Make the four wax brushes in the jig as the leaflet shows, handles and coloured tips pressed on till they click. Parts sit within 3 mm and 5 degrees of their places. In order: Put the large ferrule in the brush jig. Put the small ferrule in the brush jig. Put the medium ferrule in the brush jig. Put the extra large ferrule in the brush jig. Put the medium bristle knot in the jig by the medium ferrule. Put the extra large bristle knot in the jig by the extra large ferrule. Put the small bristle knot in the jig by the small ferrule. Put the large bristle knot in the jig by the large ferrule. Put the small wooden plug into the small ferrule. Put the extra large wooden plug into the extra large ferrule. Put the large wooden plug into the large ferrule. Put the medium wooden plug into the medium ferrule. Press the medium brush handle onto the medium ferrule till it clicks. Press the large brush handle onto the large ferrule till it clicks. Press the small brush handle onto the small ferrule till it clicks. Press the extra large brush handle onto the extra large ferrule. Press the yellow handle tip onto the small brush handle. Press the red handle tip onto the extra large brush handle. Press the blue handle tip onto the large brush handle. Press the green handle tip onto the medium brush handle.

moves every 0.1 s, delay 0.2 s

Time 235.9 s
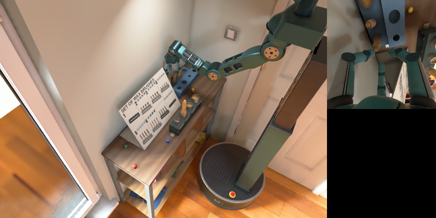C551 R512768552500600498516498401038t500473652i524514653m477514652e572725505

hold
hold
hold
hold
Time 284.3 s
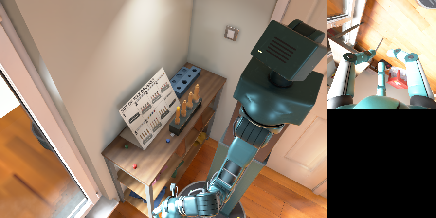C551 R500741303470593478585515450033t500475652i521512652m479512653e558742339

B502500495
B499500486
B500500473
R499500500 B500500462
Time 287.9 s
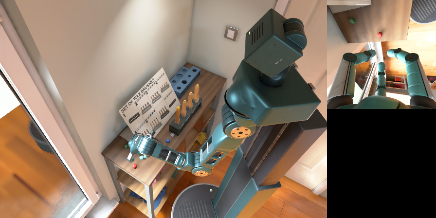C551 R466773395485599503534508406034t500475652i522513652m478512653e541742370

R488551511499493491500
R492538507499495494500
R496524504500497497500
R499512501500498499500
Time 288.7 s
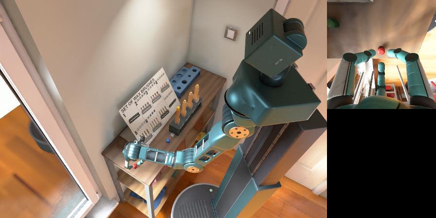C551 R462797400500600500545500411034t500475652i522513652m478512653e534740373

R500514500
R500518500
R500517500
R500514500
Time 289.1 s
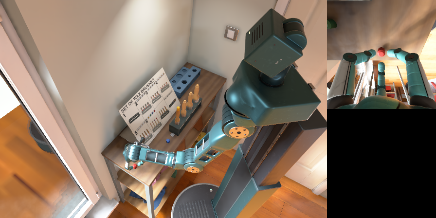C551 R462801400500600500545500411034t500475652i522513652m478512653e534740373

R500511500
R500506500
hold
hold
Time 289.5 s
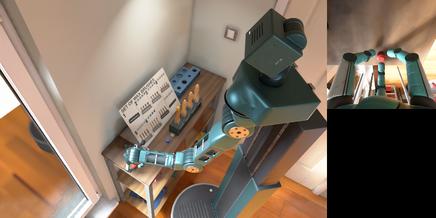C551 R462806400500600500545500411034t500475652i522513652m478512653e534740373

R500500500
Rt500503500i498499500m503498500
Rt500505500i496498500m505497500
Rt500505500
Rt500505500i496498500m505497500
Rt500505500i496498500m505497500
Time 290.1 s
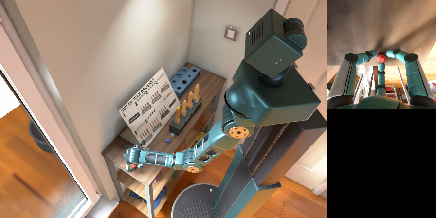C551 R461806400500600500545500411026t500480652i519511652m482510653e534740373

Rt500505500i496498500m505497500
Rt500501500i499500500m502499499
Rt500508496i490494495m511494494
Rt500516491i480488487m521488486
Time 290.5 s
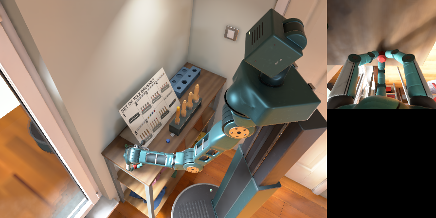C551 R461806400500600500545500411020t500483653i517510653m485509654e534740373

Rt500521488i474485482m527485481
R500499500500501500500
R501491501500503500500i476486484
R502480505500505500500
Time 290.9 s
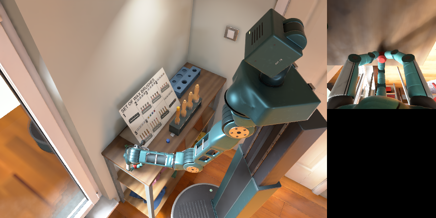C551 R462806400500600500544500410016t500485652i515509651m486508652e534740373

R509471518500508500500
R516466532500512499500
R523466544500513499500
R525468550500513499500
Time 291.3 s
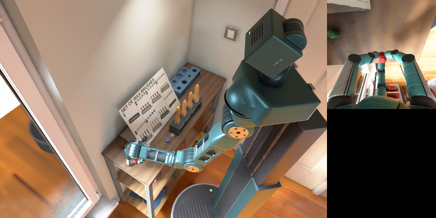C551 R464798404500600500537500407016t500485652i515509651m487508652e535740374

R527470553500512499500
R526470554500512499500
R526470554500512499500
R526470554500512499500
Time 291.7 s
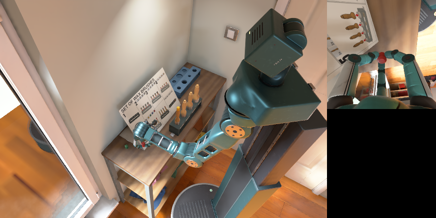C551 R474784424500600499519499402016t500485652i515509651m487508652e536740379

R527470553501512499500
R528471553501512499500
R530472552501512499500
R532473552500512499500
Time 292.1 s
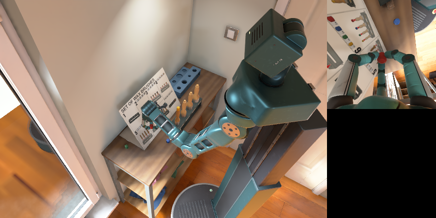C551 R487771449501600499500499400016t500485652i515509651m487508652e534736392

R535475550500512499500
R539477549501512499500
R542479547501512499500
R545480545501512499500
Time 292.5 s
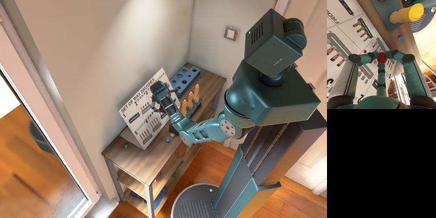C551 R499762467501600498485499401016t500485652i515509651m487508652e533732403

R547481543501511500500
R549482541501510500500
R550483540501510500500
R551483539501510500500
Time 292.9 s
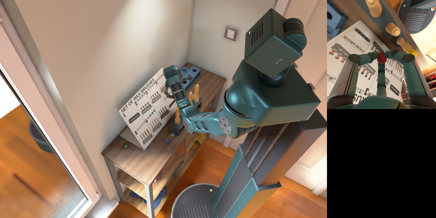C551 R518754485501600499469499405016t500485652i515509651m487508652e537727415

R551484538501509500500
R549485536501509500500
R541489529501508500500
R533494522501508500500
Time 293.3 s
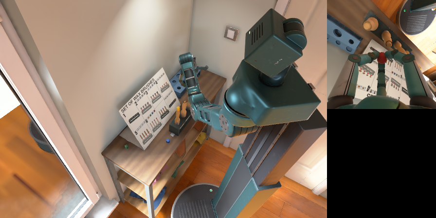C551 R539747501501600499456499410016t500485652i515509651m487508652e545719427

R522501514501507500500
R513504509501507500500
R505507504
R501507501
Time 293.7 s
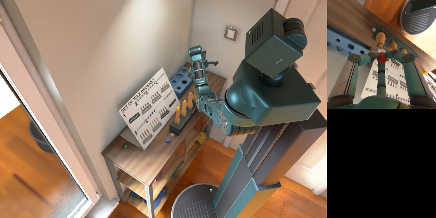C551 R552745509500600499447500415016t500485652i515509651m487508652e552713434

hold
hold
R500500500
hold
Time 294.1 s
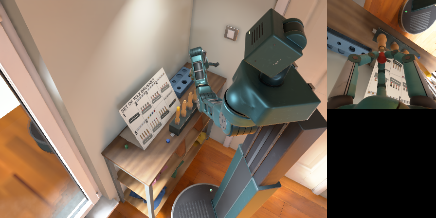C551 R553748510500600500445500417016t500485652i515509651m487508652e552713434

R500501500
R500506500
R501513499
R501516499
R500515500
R500512500
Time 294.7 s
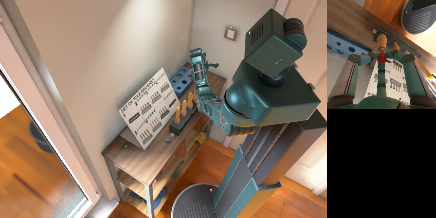C551 R553750510500600500445500417016t500485652i515509651m487508652e552714434

R500511500
R500509500
R500509499
R500509500
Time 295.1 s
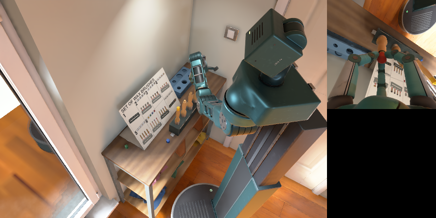C551 R553756510500600500445500417016t500485652i515509651m487508652e553716432

R500509500
R500508499m525486483
hold
hold
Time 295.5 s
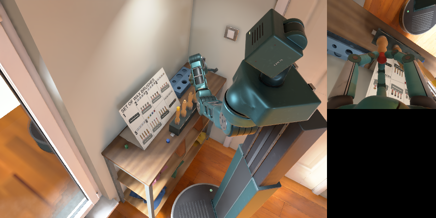C551 R553758510500600501445501417016t500485652i515509651m487508652e553716432

R500504500t500515492i481489489m519489488
R500501500t500505498i493496497m507496497
R500500500t500499500i501500500m499500500
Rt500499500
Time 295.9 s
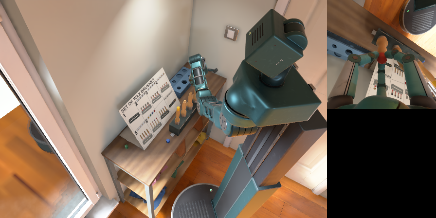C551 R553758510500600501445501417016t500484652i515509651m486508652e553716432

Rt500498500i501501500m499501500
Rt500498500i501501500m499501500
R500499500t500494500i505503500m494503500
R500496500t500494500i506503500m493504500
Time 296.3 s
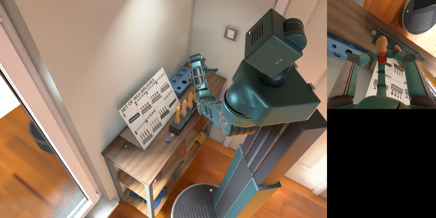C551 R553758510500600500445500417021t500482652i517510652m485509652e553716432

R500488500i504502500m495503500
R498480498t500498500i501501500
R491474489500496500500t500499500
R482473477500491500500
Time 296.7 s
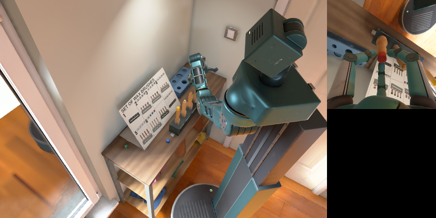C551 R553755510500600500445500417033t500476652i522513652m478512652e552715433

R470481463500489500500
R462490453500489500500
R457496448499490500500
R457496447499490500500
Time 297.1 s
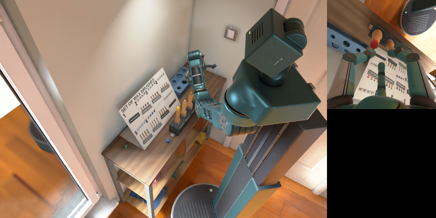C551 R546746502500600501453501412034t500475652i522513652m478513652e550719428

R457497448499490500500
R458500448499490499500
R460508448499490499500
R463517448499490500500
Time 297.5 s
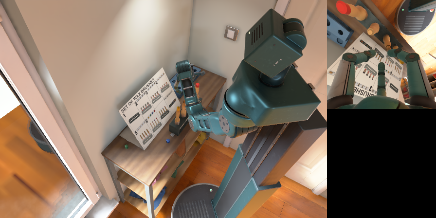C551 R529745481500600502466502406034t500475652i522513652m478513652e542728416

R469530451500491501500
R476540454500491501500
R484550460500491500500
R489555466500491501500
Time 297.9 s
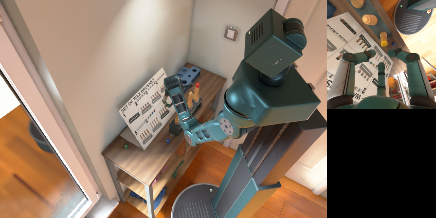C551 R513751461501600502479502402034t500475652i522513652m478513652e539735401

R495560473500490501500
R498561478499490501500
R500558484499489500500
R500551490499489500500
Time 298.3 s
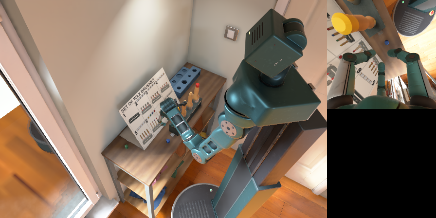C551 R508773446500600502492502400034t500475652i522513652m478513652e548742383

R501538495499490501500
R500525498499493501500
R501512500
R500504500
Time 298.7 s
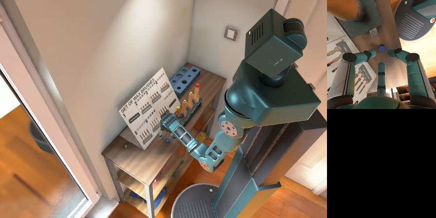C551 R508795441500600500509500400034t500475652i522513652m478513652e555744376

hold
hold
R500506501
R501513501
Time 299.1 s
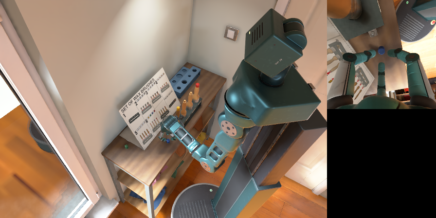C551 R508797441500600500510500401034t500475652i522513652m478513652e555744376

R501518500
R500518500
R500515500
R500511500
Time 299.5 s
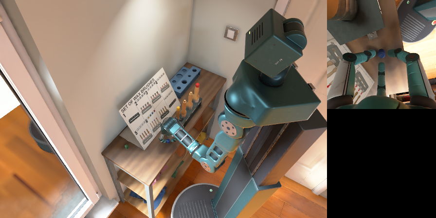C551 R508802441500600500510500401034t500475652i522513652m478513652e556744376

R500506500
hold
R500500500
hold
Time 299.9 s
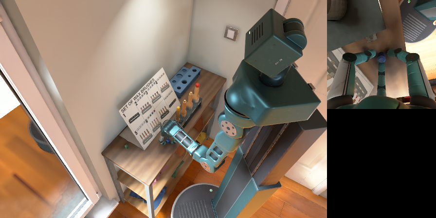C551 R508806441500600500510500401033t500476652i522513652m478512652e555744376

Rt500502500i499499500m502499500
Rt500504500i497498500m504498500
hold
Rt500504500i497498500m504498500
Rt500504500i497498500m504498500
Rt500504500m504498500
Rt500504500i497498500m504498500
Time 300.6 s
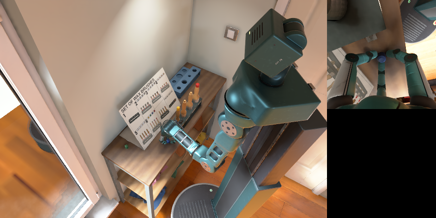C551 R508806441500600500510500401024t500481652i518511652m483510652e555744376

Rt500504500i497498500m504498500
Rt500499500i497498500m501500500
Rt500506497i492495496m509495495
Rt500515492i482490489m519489488
Rt500521488i475486483m526485481
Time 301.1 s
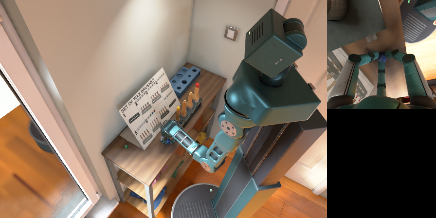C551 R508806441500600500510500401019t500483652i516509653m485508653e555744376

R500499500m525486483
R500491500501502500500
R499481501501506500500t500518490
R498469505503514499500
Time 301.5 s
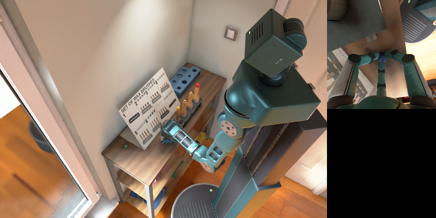C551 R508806441500600500510500401015t500485651i515509651m487507651e555744376

R497460511504522499500
R495454520504528500500
R494452529503531500500
R494452537502530500500
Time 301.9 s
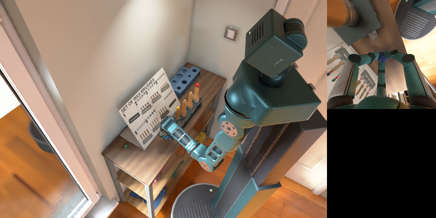C551 R508795443501600504492504400015t500485651i515509651m487507651e553744378

R495453543501527500500
R498454547500523501500
R503455549499519501500
R514459548499513500500
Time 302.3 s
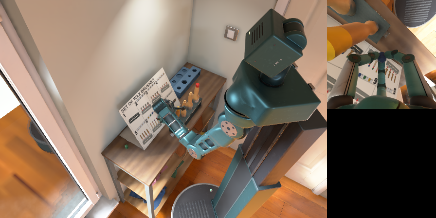C551 R506773460502600507449507414015t500485651i515509651m487507651e537736397

R524462545498507500500
R536467540498500500500
R545470535498496501500
R551475530499493501500
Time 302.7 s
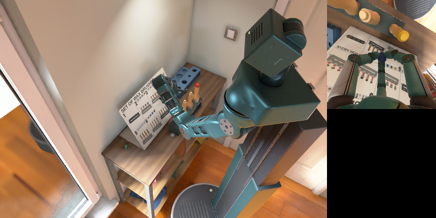C551 R511759477502600504436505423015t500485651i515509651m487507651e533728411

R552478525499492501500
R545483519499492500500
R535488514499492500500
R523497509499493500500
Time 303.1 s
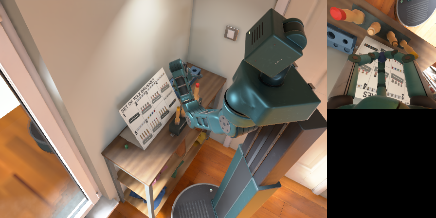C551 R533747490501600501444502417015t500485651i515509651m487507651e543723422

R514504506500494500500
R507508502
R503508500
R500505499500500500500
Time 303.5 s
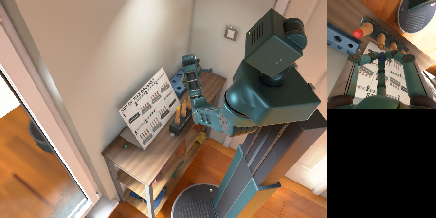C551 R541746494500600500451500413015t500485651i515509651m487507651e547723424

hold
hold
hold
R499506501
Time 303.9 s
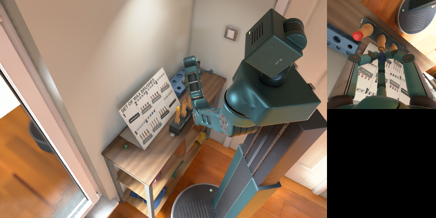C551 R542748494500600500452501412015t500485651i515509651m487507651e548724423

R499512502
R499515501
R500514500
R500512499
R500510500
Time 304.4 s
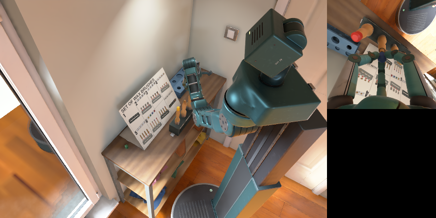C551 R542752494500600500452501412015t500485651i515509651m487507651e548725422

R500509500
R500509500
R500509500
R500508500
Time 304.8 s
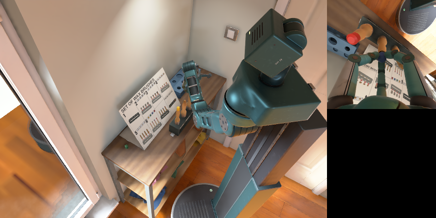C551 R542756494500600500452501412015t500485651i515509651m487507651e548726420

R500509499
Ri477486485m523486484
hold
hold
